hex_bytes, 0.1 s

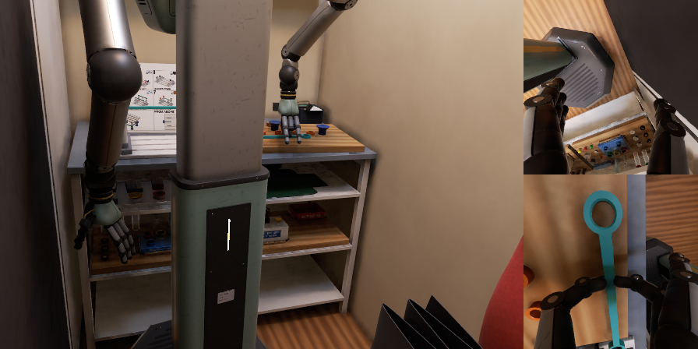R 124 446 1611, 4 99 -10, 23 -11 -97, 8, tips 0 -15 129, 23 87 141, 0 11 130, -23 85 142. L -390 630 1028, -2 100 -1, -98 -2 22, 126, tips 0 76 145, 23 -74 147, 0 -74 147, -23 -74 147. Base. Camera 1301, 2 35 94, 100 -6 0

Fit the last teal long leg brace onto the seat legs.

8058007FF800800800FFF80080080080081E7F0800800800800800800800800800800800800000800800800800800800800800800800800800800800800
